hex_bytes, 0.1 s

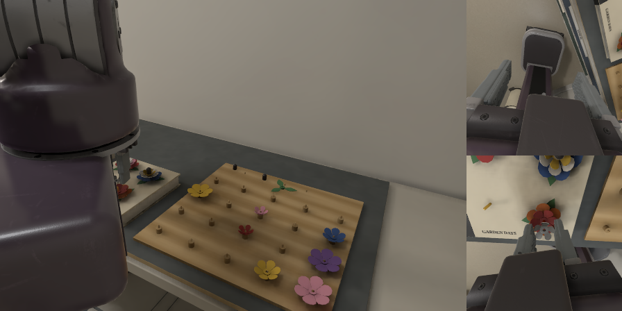R -250 368 622, 0 100 0, 97 0 -23, 30. L -473 193 489, 0 100 0, 92 0 39, 94. Base. Camera 469, 2 44 90, 100 -4 0

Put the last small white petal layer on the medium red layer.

8007FD825800800800AFA800800800800800800000800800800
